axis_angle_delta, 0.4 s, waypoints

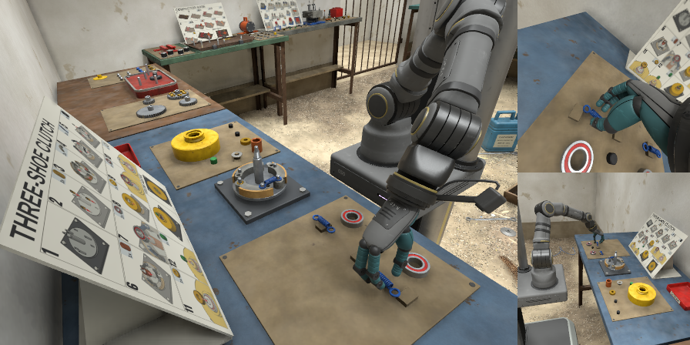R 448 324 26, -6 16 -99, 98 -18 -8, 21, tips 13 23 104, 20 56 105, 5 56 105. Base. Camera 731 495 405, -39 -75 -54, -86 51 -8

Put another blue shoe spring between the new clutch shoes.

position: 0.0 0.0 -1.1; gripper: 2.1; thumb: 0.0 0.0 -0.1; index: 0.0 0.0 0.0; middle: 0.0 0.0 0.0
